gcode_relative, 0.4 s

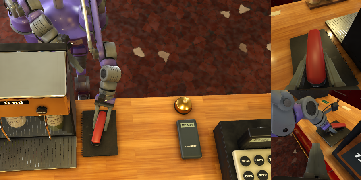R 379 116 160, 51 60 -62, 77 -64 0, 0. L 594 193 34, 72 -21 -67, -28 -96 0, 37. Camera 1178 175 1465, -47 11 -88, 8 99 9

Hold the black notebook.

T1 G91 G1 X-7.7 Y-9.0 Z1.2 A0.0 B0.0 C0.0 S0.2
T2 G91 G1 X0.4 Y-0.8 Z-6.0 A0.2 B0.2 C0.5 S27.3
